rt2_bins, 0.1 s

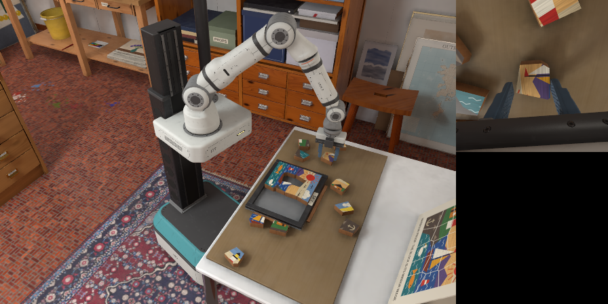R 484 309 43, 0 0 -100, 91 42 0, 53. Base. Camera 1089 -761 1078, -58 50 -65, 68 73 -4

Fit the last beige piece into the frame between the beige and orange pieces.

0 128 128 128 128 128 128 169 128 128 128
